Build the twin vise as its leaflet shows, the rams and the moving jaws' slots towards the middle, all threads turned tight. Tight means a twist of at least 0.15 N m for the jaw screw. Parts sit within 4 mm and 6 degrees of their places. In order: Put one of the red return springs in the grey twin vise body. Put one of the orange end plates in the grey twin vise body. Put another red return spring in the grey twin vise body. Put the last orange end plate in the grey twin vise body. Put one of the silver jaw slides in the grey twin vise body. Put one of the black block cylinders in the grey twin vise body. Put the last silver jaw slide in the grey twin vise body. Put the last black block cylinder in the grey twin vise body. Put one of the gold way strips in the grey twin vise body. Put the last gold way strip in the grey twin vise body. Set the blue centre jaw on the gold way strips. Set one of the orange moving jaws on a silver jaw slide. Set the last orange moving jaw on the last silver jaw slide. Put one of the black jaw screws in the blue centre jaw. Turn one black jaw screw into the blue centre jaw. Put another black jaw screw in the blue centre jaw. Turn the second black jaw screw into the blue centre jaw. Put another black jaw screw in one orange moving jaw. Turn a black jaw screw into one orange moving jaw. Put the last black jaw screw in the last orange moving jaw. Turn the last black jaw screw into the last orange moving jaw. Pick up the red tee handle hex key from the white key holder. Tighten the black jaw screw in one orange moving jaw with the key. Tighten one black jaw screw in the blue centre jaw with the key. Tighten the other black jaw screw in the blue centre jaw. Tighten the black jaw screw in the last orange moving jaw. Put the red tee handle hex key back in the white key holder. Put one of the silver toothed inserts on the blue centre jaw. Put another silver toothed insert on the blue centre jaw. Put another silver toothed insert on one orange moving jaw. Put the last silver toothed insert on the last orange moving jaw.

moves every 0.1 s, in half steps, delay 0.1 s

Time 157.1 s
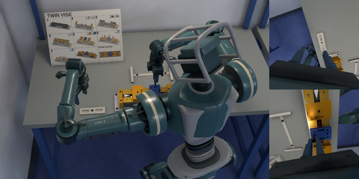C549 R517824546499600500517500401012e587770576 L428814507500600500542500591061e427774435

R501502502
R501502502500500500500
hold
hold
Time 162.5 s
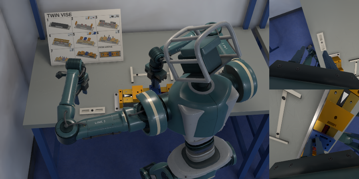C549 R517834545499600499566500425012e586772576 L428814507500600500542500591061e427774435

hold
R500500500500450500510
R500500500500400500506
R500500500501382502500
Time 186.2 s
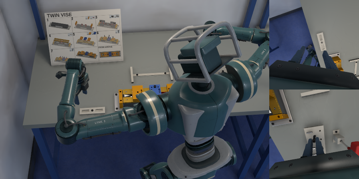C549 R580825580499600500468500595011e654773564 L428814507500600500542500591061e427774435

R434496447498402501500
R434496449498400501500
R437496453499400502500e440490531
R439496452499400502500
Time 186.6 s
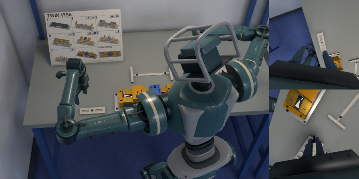C549 R566824569500600500412500548011e641772571 L428814507500600500542500591061e427774435

R439496452500400500500
R438496455500400500500
R438496455501402502500
R439494452499402502500
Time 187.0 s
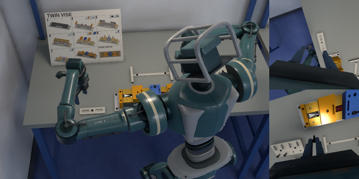C549 R552823559500600500403500475011e626771577 L428814507500600500542500591061e427774435

R439494452498400501500e421494513
R436496453500400500500e418490510
R433496450501400502500
R432494448501400502500
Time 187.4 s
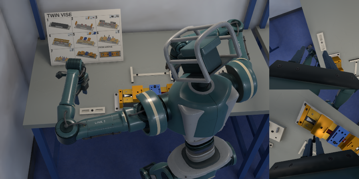C549 R539822548500600500447500415011e607770579 L428814507500600500542500591061e427774435

R427494443501402502500
R419494439499402502500
R427502443498412501500
R442514456501432502500
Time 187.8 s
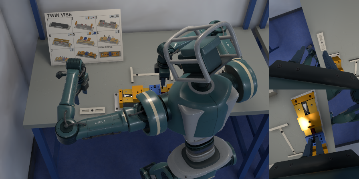C549 R522821536500600500516500401011e586771576 L428814507500600500542500591061e427774435

R463518471501458502500
R484514488
R498506499500496500500
hold
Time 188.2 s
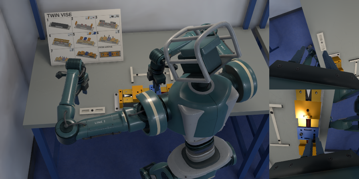C549 R518824532499600500534500406011e580773574 L428814507500600500542500591061e427774435

hold
R500500500
hold
R502502499
R504504499499502502500
R504506501
R504508501498500501500
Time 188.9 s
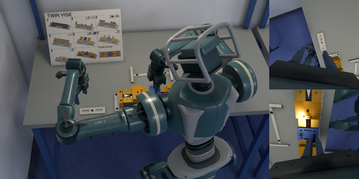C549 R518825532498600499534500406011e581774575 L428814507500600500542500591061e427774435

R502510499
R500512500
R500512500
R500512500
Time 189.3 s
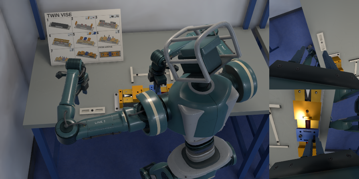C549 R518827532499600499534499406011e582775575 L428814507500600500542500591061e427774435

R500512500
R500510500
R500510500
R500512500
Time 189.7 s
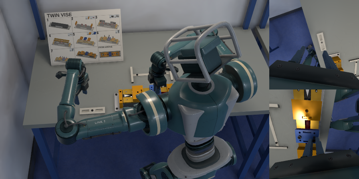C549 R518829532499600499534499406011e582776575 L428814507500600500542500591061e427774435

R499512498
R499512498
R500510500
R500510500
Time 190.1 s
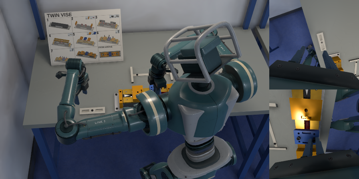C549 R518832532499600499534499406011e581778575 L428814507500600500542500591061e427774435

R500512500
R500510500
hold
hold
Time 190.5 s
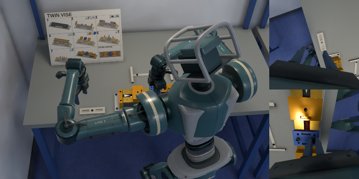C549 R518834532498600499534500406011e581778575 L428814507500600500542500591061e427774435

R500506500499548498500
R500506500498598499500
R500506500498618499500
R500504500498618499500
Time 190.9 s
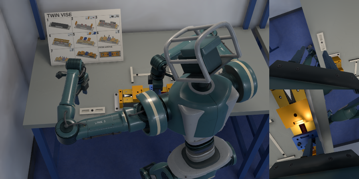C549 R518834532498600499478498403012e581779575 L428814507500600500542500591061e427774435

R500504500499618498500e500500500
R501504502499620498500
R501504502498620499500
R501504502498618499500
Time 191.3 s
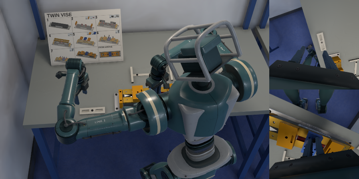C549 R518834532498600499411498455012e581779575 L428814507500600500542500591061e428773435

R501504502498618499500e500500500
R501504502499620498500
R501504502499620498500
R501504502499618498500
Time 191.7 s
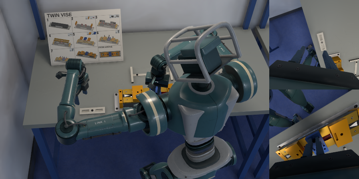C549 R518834532498600499409499541011e581779575 L428814507500600500542500591061e427774435

R502504501498618499500
R502504501497618497500
R502504501497618497500
R502504501499618496500
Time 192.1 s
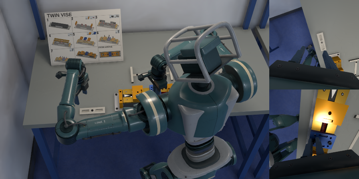C549 R518834532498600498474501596012e582781575 L428814507500600500542500591061e427774435

R502502501499618498500
R502502499499618496500
R502502499499618496500
R502502499498618499500
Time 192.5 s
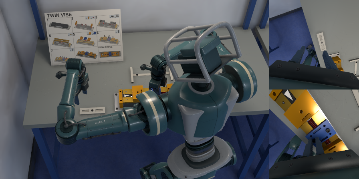C549 R518834532498600499558502581012e581782575 L428814507500600500542500591061e427774435

R502502499498618499500
R502502499497618497500
R502502499499618496500e498502499
R502502499499618498500
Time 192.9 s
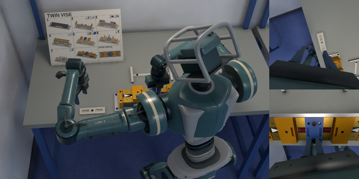C549 R518834532498600499600502507012e582783575 L428814508500600500542500591061e427774435

R502502499499618498500
R500502500497610497500
R500502500498568499500
R500502500500524500500
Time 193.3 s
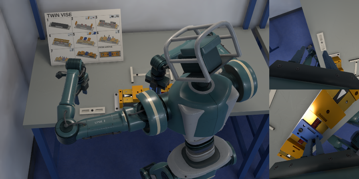C549 R518834532498600499579501439011e582784575 L428814507500600500542500591061e427773435

R500502500500504500500
hold
R500500500500500500500
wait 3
R500500500500450500510
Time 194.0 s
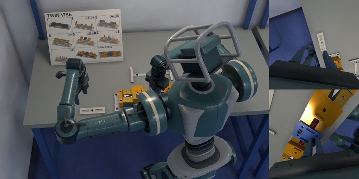C549 R518834532498600499577501437011e581784575 L428814507500600500542500591061e428773435

R500502500500400500507
R500502500501380502500
R500500500501380502500
R500500500502380501500
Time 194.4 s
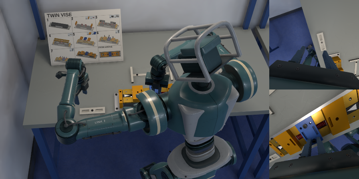C549 R518834532498600498600502502018e582783575 L428814507500600500542500591061e428773435

R500500500502380501500
R500500500501380502500
R500498500501380502500
R500500500501380502500
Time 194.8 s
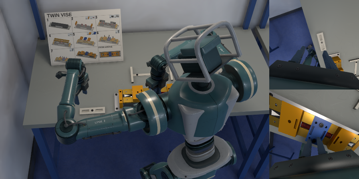C549 R518834532499600499561502579018e581781575 L428814507500600500542500591061e428773435

R500500500501380502500
R500500500501382502500
R500500500501382502500
R500500500502380501500
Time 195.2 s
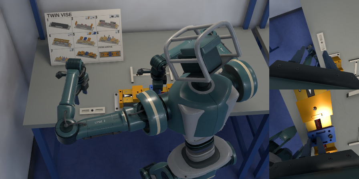C549 R518834532499600498476501597018e581780575 L428814507500600500542500591061e427773435

R500500500502380501500
R500500500501380502500
R500500500501380502500
R500500500501380502500
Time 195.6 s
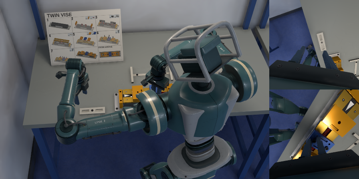C549 R518834532499600499409499542018e581779575 L428814507500600500542500591061e427773435

R500500500501380502500
R500500500501380502500
R501500502501382502500
R501500502502382501500
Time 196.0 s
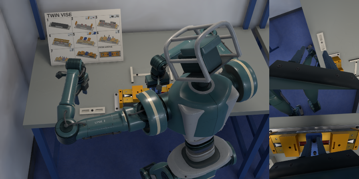C549 R518834532498600499411498455018e582779575 L428814507500600500542500591061e428773435

R500500500502380501500
R499500498501380502500
R500500500501380502500
R500500500502380501500
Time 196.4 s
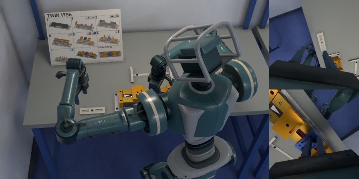C549 R518834532498600498480498402018e582778575 L428814507500600500542500591061e428773435

R500500500502388501500
R500500500500430500500
R500500500500476500500
hold
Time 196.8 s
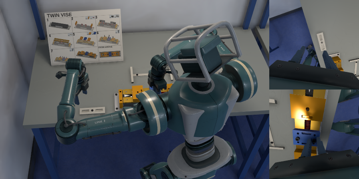C549 R518834532499600499542499409018e581778575 L428814507500600500542500591061e428773435

hold
R500500500500550500488
R500500500499600498500
R500500500498618499500
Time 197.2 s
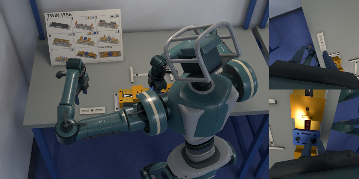C549 R518834532498600499519499402013e581778575 L428814507500600500542500591061e428773435

R500500500498620499500
R500500500498620499500
R500500500499620498500
R500500500499620498500
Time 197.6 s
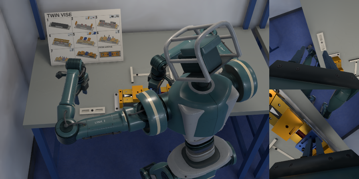C549 R518834532498600499435498424012e581779575 L428814507500600500542500591061e428773435

R500500500498620499500
R500500500498620499500
R500500500498620499500
R501500502499620498500
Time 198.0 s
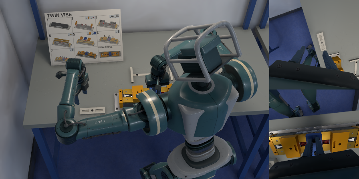C549 R518834532498600499400498503012e581780575 L428814507500600500542500591061e428773435

R501500502499620498500
R501500502499620498500
R500500500499620498500
R500500500498620499500e500498500
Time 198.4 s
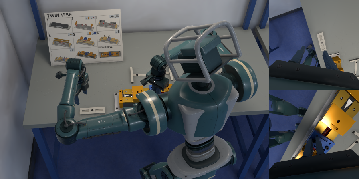C549 R518834532498600499440500580012e581781575 L428814507500600500542500591061e428773435

R500500500498620499500
R502500499498620499500
R502500499499620498500
R502500499499620496500
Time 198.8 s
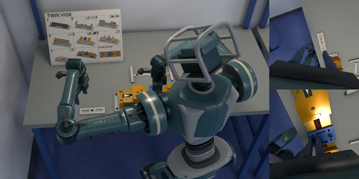C549 R518834532498600499526502597012e582781575 L428814507500600500542500591061e427773435

R500500500497620497500
R500500500498618499500
R500500500498618499500
R500500500499620498500
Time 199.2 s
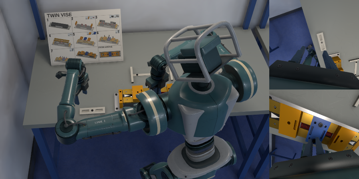C549 R518834532498600499591502541012e582783575 L428814507500600500542500591061e427773435

R500500500499620498500
R500500500499620498500
R500500500498612499500
R500500500498570499500
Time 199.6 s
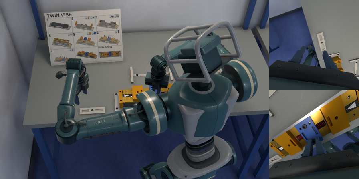C549 R518834532498600499589501454012e581785575 L428814507500600500542500591061e427773435

R500500500500526500500
R500500500500504500500
hold
R500500500500492500510
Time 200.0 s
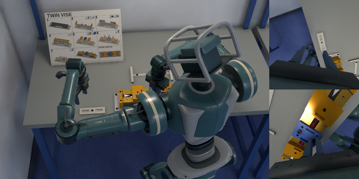C549 R518834532498600499578501437012e582785575 L428814507500600500542500591061e427773435

R500500500500450500507
R500500500500404500500
R500500500501384502500
R500500500501382504500
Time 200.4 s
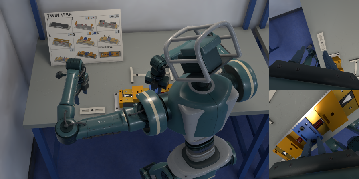C549 R518834532499600498598501479019e581784575 L428814507500600500542500591061e427773435

R500500500502380501500
R500500500502380501500
R500500500501380502500
R502500499501380502500
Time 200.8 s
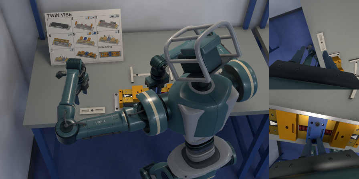C549 R518834532499600499577502563019e581782575 L428814507500600500542500591061e427773435

R500500500501380502500
R500500500501380502500
R500500500502380501500
R500500500502380501500
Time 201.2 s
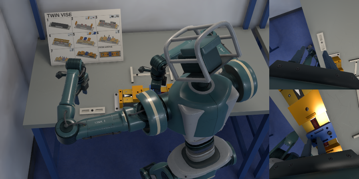C549 R518834532499600499498501600019e581781575 L428814507500600500542500591061e427773435

R500500500501382502500
R500500500501382502500
R500500500501380502500
R500500500501380502500
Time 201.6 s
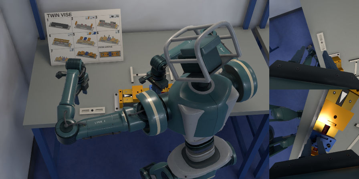C549 R518834532499600499421500561019e581780575 L428814507500600500542500591061e427773435

R500500500501380502500
R500500500501380502500
R500500500501380502500
R501500502502380501500
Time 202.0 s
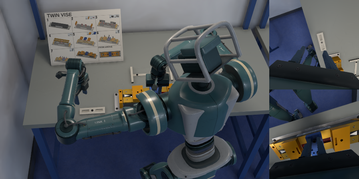C549 R518834532499600498403498476019e581779575 L428814507500600500542500591061e427773435

R501500502502380501500
R500498500501380502500
R500500500501380502500
R500500500501380502500
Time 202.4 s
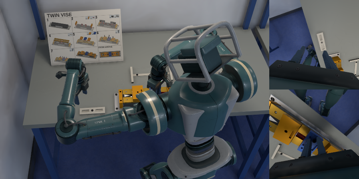C549 R518834532498600499459498409019e582778575 L428814507500600500542500591061e427773435

R500500500502380501500
R500500500502390501500
R499500498501430502500
R500500500500474500500
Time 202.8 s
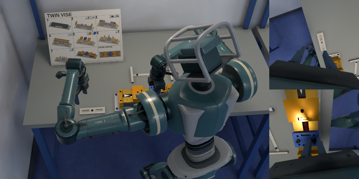C549 R518834532498600499539500408019e582778575 L428814507500600500542500591061e427773435

hold
R500500500
R500500500500510500488
R500500500500550500500
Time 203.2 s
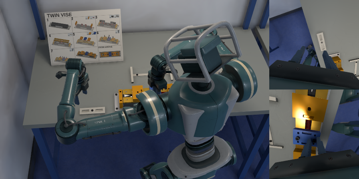C549 R518834532499600499543499410018e581778575 L428814507500600500542500591061e427773435

R500500500499594498500
R500500500498616499500
R500500500498620499500
R500500500499620498500
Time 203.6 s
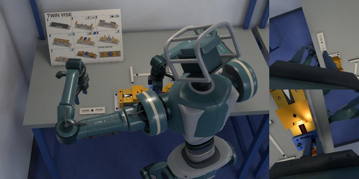C549 R518834532498600499475498403012e581779575 L428814507500600500542500591061e427773435

R500500500499620498500
R501500502498620499500
R501500502498620499500
R501500502499620498500
